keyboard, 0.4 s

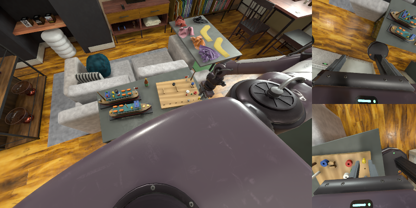R 337 679 385, 0 100 0, 18 0 -98, 26. L -481 245 -10, 0 100 0, 85 0 52, 110. Base. Head -31 65. Camera 744, 0 90 43, 100 0 0

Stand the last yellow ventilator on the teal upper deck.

R> a2 s1
